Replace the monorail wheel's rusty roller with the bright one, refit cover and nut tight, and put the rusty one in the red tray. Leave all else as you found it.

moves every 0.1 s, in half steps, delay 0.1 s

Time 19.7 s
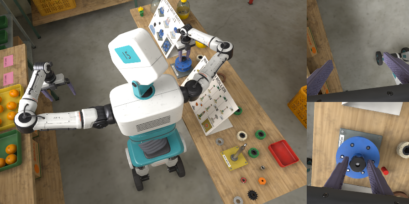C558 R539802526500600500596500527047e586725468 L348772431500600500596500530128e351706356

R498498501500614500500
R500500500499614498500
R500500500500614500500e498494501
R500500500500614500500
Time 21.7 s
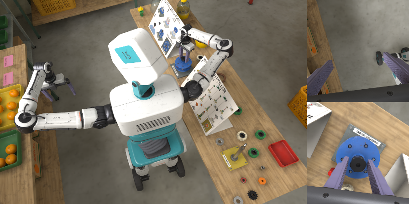C558 R539802526500600500443500582047e585720468 L348772431500600500596500530128e351706356

R500500500499612498500
R500500500499612498500
R500500500500606500480e496492501
R500500500500566500500
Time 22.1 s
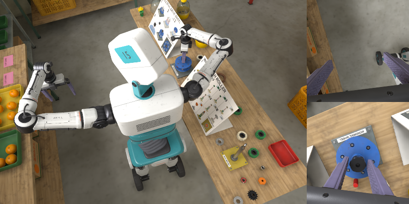C558 R539802526501600500525500597047e585719468 L348772431500600500596500530128e351706356

R499500498500522500500
R500500500
hold
hold
R500500500500492500500
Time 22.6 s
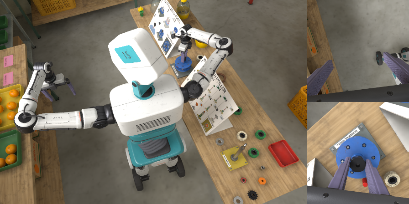C558 R539802526501600500543500590037e584718468 L348772431500600500596500530128e351706356

R500500500500452500500
R500500500498408501500
R500500500498390501500
R500500500498388501500e500502500
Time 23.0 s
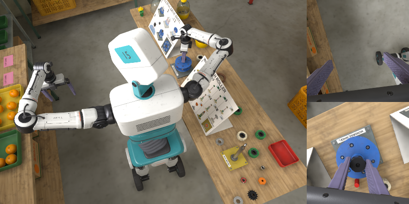C558 R539802526501600500508500600037e585719468 L348772431500600500596500530128e351706356

R500500500498386501500
R500500500498386501500
R500500500498388501500
R500500500498388501500e500502500
